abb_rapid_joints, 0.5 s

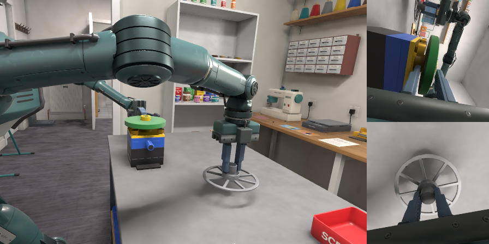R joints 103 33 -118 59 -70 79 -60, 595 -294 83, -1 0 -100, 99 -15 -1, 26. L joints 89 43 -117 85 19 61 149, 470 61 142, -15 -99 1, 1 1 100, 30. Torso joints 366. Base. Camera 203 -714 323, 48 85 -22, 88 -48 6
T_ROB_R: MoveAbsJ [103.1,33.3,-117.6,59.3,-69.6,79.1,-60.2], vmax, fine, tool0;
T_ROB_R: g_MoveTo 26.3;
T_ROB_L: MoveAbsJ [88.9,43.2,-116.8,85.0,19.1,61.3,148.6], vmax, fine, tool0;
T_ROB_L: g_MoveTo 30.5;
Set_torso [366.3];
Set_base [0.0,0.0,0.0];

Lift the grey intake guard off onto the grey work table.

T_ROB_R: MoveAbsJ [96.1,32.0,-117.1,49.5,-70.1,75.9,-67.8], vmax, fine, tool0;
T_ROB_R: g_MoveTo 0.2;
Set_base [-0.1,-0.1,0.0];
